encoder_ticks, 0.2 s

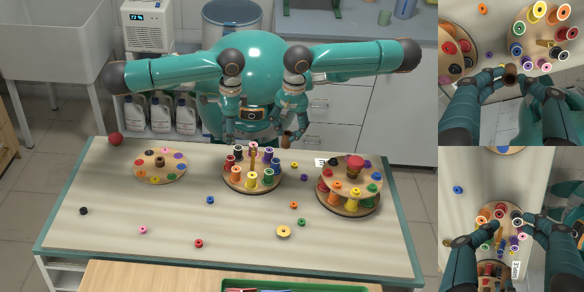R joints 135 64 -66 121 -59 98 92, 367 -95 136, 0 0 -100, -100 2 0, 38, tips 0 -28 145, 12 27 146, -12 27 146. L joints 150 61 -84 112 -54 92 -35, 391 68 156, 0 0 -100, -46 -89 0, 18, tips 0 18 145, 12 -18 146, -12 -18 146. Torso joints 357. Base. Camera 1326 -158 920, -76 3 -65, 3 100 1
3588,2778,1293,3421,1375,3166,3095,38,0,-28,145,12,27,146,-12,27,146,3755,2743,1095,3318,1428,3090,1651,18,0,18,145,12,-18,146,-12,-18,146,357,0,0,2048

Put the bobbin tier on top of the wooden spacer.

3525,2884,1320,3482,1362,3174,2936,38,0,-28,145,12,27,146,-12,27,146,3777,2653,1091,3231,1438,3090,1658,3,0,6,141,12,-7,143,-12,-7,143,357,0,0,2048
